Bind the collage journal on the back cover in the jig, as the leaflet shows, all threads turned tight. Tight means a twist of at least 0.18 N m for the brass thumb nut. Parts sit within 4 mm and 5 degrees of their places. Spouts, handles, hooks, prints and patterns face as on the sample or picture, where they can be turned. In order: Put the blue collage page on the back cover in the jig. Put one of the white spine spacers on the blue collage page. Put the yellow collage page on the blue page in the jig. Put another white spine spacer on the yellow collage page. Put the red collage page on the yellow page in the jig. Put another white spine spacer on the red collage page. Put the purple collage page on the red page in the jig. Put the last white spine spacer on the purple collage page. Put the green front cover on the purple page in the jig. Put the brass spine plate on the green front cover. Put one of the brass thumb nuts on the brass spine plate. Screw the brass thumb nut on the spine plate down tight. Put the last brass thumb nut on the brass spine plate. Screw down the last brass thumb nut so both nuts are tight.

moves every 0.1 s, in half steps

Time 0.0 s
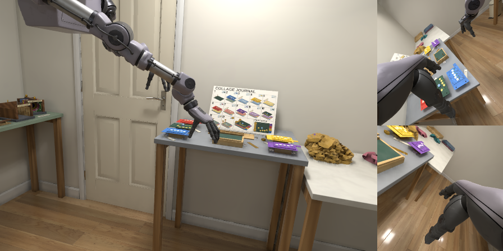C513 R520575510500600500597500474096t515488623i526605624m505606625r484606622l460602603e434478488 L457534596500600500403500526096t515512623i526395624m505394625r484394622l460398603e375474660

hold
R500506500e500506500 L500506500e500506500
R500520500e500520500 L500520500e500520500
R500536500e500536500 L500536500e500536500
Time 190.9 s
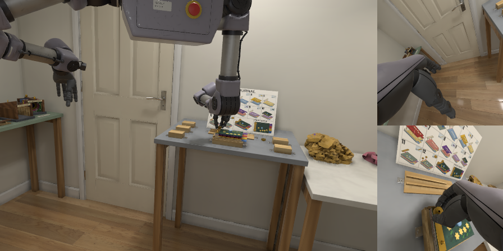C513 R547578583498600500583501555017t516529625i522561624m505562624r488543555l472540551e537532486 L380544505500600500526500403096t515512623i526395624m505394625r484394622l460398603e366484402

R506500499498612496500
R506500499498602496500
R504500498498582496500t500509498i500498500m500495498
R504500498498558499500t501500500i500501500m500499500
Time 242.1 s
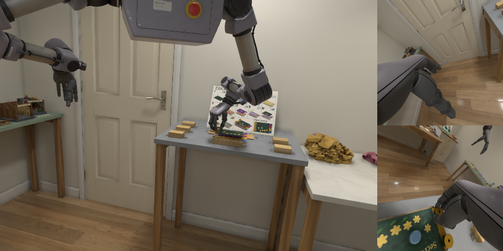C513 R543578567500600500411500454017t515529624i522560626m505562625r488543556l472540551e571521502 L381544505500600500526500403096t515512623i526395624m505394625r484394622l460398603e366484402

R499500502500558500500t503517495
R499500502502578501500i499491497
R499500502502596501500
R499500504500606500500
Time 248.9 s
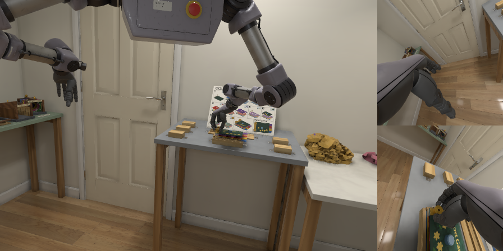C513 R543578567500600499435501576017t515531624i522565625m505563625r488541557l473539552e580518473 L381544505500600500526500403096t515512623i526395624m505394625r484394622l460398603e366484402

R499500502503614499500
R499498502503614499500i499491498r500501499l500501499
R499498502501614498500
R501500503499614497500
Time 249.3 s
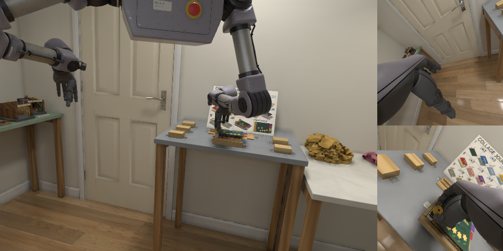C513 R543578567499600500511501599017t515531624i522565625m505562624r488542556l472540551e554528463 L380544505500600500526500403096t515512623i526395624m505394625r484394622l460398603e366484402

R501500503499614497500
R501500503501614496500
R501500503499614497500
R501498503499612497500t502516495m500495499r500501500
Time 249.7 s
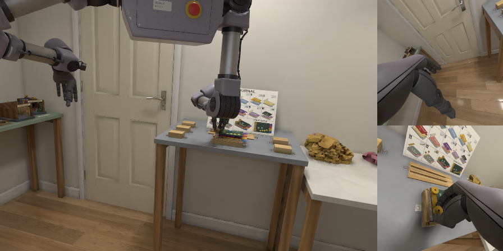C513 R543578567499600500579501561017t515530624i522564625m505561624r488542556l472540551e532531471 L380544505500600500526500403096t515512623i526395624m505394625r484394622l460398603e366484402

R501498503499606497500
R502498501499592497500t502513496i500495498m500497499
R503498502498572499500t501504499i500498499m500498499r500499500
R503498502498546499500t501500500i500501500m500500499
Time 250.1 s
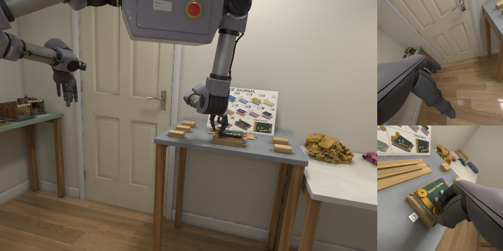C513 R543578568499600501600501500018t514530624i522564625m505562625r488543556l472540551e525532486 L380544505500600500526500403096t515512623i526395624m505394625r484394622l460398603e366484402

R502500501498510499500t501499500m500500499
R500500500498478499500i500502501m500501500
R500500500498446499500t501500500i500502500m500501500
R500500500500422500500t501498500i500503500m500504500
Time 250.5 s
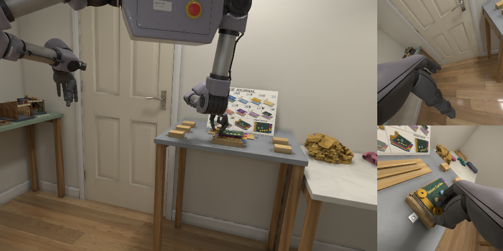C513 R543578568500600500599500510022t514527624i522565625m505563625r488542556l472540551e526532484 L381544505500600500526500403096t515512623i526395624m505394625r484394622l460398603e366484402

R501502498500402500500
R501500498500394500500t500498500
R501500498500388500500
R498500499502386501500r500500501l500500501
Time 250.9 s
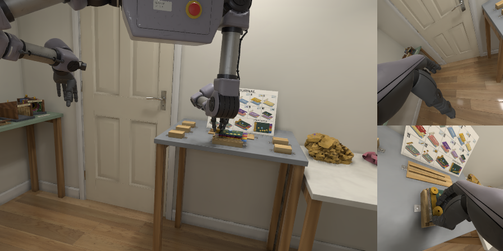C513 R543578568500600499567500574027t515525625i522568625m505567624r488542556l472540551e535531468 L381544505500600500526500403096t515512623i526395624m505394625r484394622l460398603e366484402

R498500499502384501500m500501500r500499505l500499504
R501498498502386501500i500501500m500501501r500498507
R501498498501386503500m500501501r500498507l500499505
R501500498499384502500r500499505l500499504
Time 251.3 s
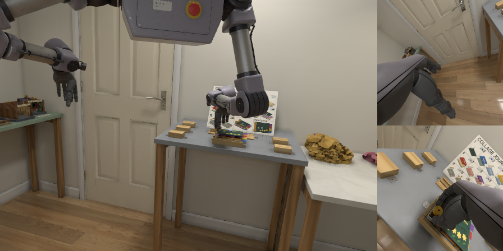C513 R543578567501600500491500600028t515525625i522568625m505568625r489540562l473539555e559526463 L381544505500600500526500403096t515512623i526395624m505394625r484394622l460398603e366484402

R500500500499386502500r500500503l500499504
R500498500499386502500r500500502
R502498501498384503500
R502498501498386503500l500500501
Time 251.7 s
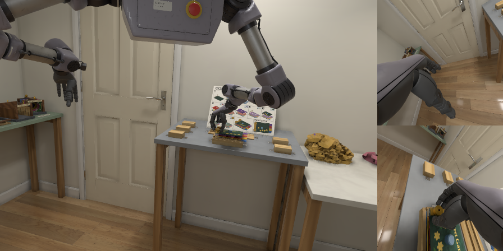C513 R543579567502600500422501562028t515525625i522568625m505568625r489540566l473538559e582517476 L381544505500600500526500403096t515512623i526395624m505394625r484394622l460398603e366484402

R502498501498384503500
R500498500498386503500m500501500
R500498500498396503500
R499498502499408502500t500503500i500499500m500498500
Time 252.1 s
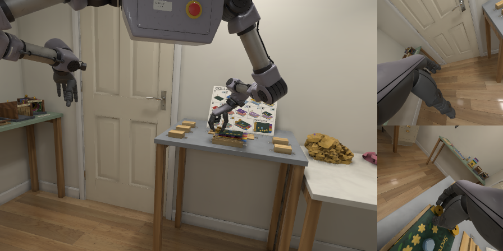C513 R543578567500600501401500488029t515525625i522568625m505568625r489540566l473538560e579518495 L381544505500600500526500403096t515512623i526395624m505394625r484394622l460398603e366484402

R500498500497430501500t500506500i500496500m500495500
R500498500497450501500m500495500
R500498500498472499500t500505500i500495500m500495500
R500500500498490499500t501500500i500495500m500499500
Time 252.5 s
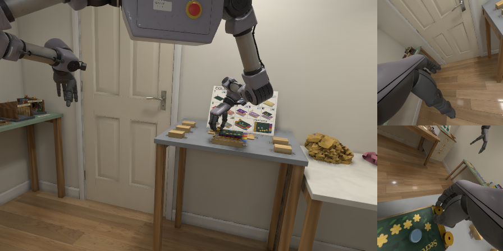C513 R543578567499600501412500452021t515529625i522565625m505565626r489540566l473538560e571520503 L381544505500600500526500403096t515512623i526395624m505394625r484394622l460398603e366484402

Rt501505499i500498500m500498499
Rt501512497i500496499m500495498r500500498l500500498
R501500498498502499500t501517495i500494498m500493497r500500497
R500500500500516500500t500513496i500495498m500494497l500500497
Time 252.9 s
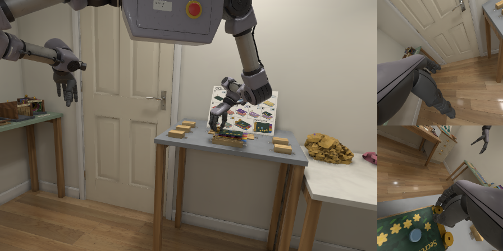C513 R543578567500600500412500452019t515531625i522564626m505564626r489540564l473538558e570521503 L381544505500600500526500403096t515512623i526395624m505394625r484394622l460398603e366484402

R500500500500534500500t500513496i500493498m500492497r500500497
R500500500500558500500r500500497l500500498
R500500500500578500500l500500498
R500500500500596500500t502514496m500491497r500500497l500500498
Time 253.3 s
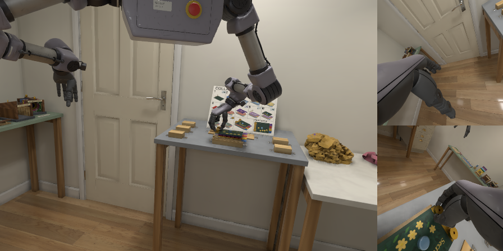C513 R543578567500600499401500488018t514531624i522564625m505564625r489540561l473538556e579518495 L381544505500600500526500403096t515512623i526395624m505394625r484394622l460398603e366484402

R500500500501606498500t502516496i499492498m500490497l500500498
R500500500503614499500t502518494i499491497m500489496r500501497l500501498
R502500501503612499500l500501498
R501500503502614501500m500490496l500501498
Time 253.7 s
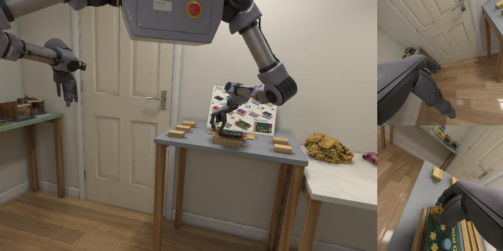C513 R543578567500600499421501561018t515531624i522564625m505564626r488541557l473539553e583516477 L381544505500600500526500403096t515512623i526395624m505394625r484394622l460398603e366484402

R501500503503616499500r500501499l500501498
R501500503503616499500
R501500503501614498500
R502500504499616497500i499492498r500501499l500501499
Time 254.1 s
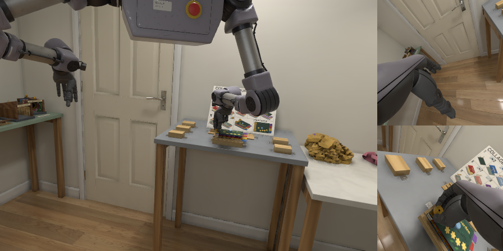C513 R542578567499600500492500600018t515531624i522563625m505563625r488542556l472539551e560526463 L380544505500600500526500403096t515512623i526395624m505394625r484394622l460398603e366484402

R502500504499614497500
R503500502499612497500
R503500502499614497500
R503500502499614497500
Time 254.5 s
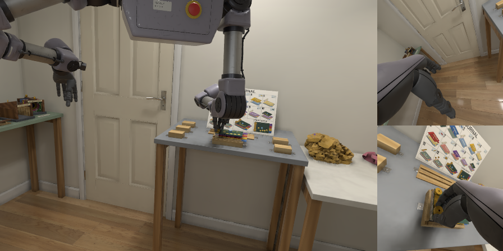C513 R542578567499600500566501575018t515530624i522563625m505563625r488543556l472540550e536531467 L380544505500600500526500403096t515512623i526395624m505394625r484394622l460398603e366484402

R503498502499614497500
R504498501498604496500
R504498501497594498500t502514496i500495499m500494498
R504500501498570499500t501505499i500498499m500498499
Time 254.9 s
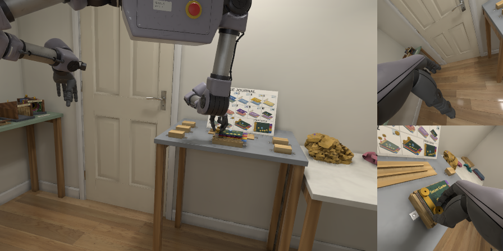C513 R542578568500600501600500510018t514530624i522563625m505563625r488543556l472540550e525532483 L380544505500600500526500403096t515512623i526395624m505394625r484394622l460398603e366484402

R504500501498546499500t500499500i500501500m500500499
R503500499498510499500m500501500
R503500499497476501500i500501500
R501500498499444502500t501500500i500502500m500501500
